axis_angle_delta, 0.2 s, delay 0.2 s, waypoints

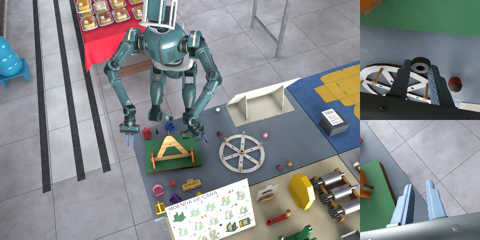R 723 -88 121, 64 3 -77, 5 -100 0, 18. L 607 350 66, 5 42 -91, -99 -9 -9, 27. Base. Camera 1612 533 1631, -58 -19 -79, -19 98 -9

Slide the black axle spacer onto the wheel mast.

right position: 0.0 -0.1 0.1; rotation: 0.97 -0.25 -0.02 0.7
left position: 0.2 -6.1 5.0; rotation: -0.47 -0.62 0.63 30.1; gripper: 0.0
base: 0.0 0.0 0.0
